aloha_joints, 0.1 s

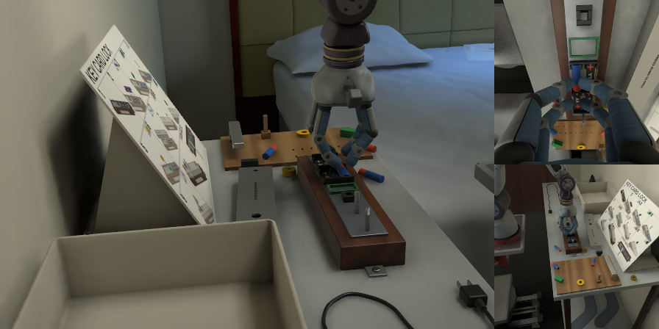R joints 9 12 138 -12 30 2, 646 -82 874, 0 -10 -99, 100 -1 0, 6, tips 18 -11 146, 18 10 147, -18 12 146, -18 -12 146. Torso joints 341. Camera 855 799 1205, -6 -93 -36, -99 9 -5
[0.162, 0.201, 2.416, -0.211, 0.519, 0.028, 0.04, 0.018, -0.011, 0.146, 0.018, 0.010, 0.147, -0.018, 0.012, 0.146, -0.018, -0.012, 0.146, 0.341]

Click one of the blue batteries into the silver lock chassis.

[0.162, 0.215, 2.420, -0.217, 0.502, 0.035, 0.00, 0.018, -0.007, 0.146, 0.018, 0.005, 0.147, -0.018, 0.007, 0.146, -0.018, -0.007, 0.146, 0.341]
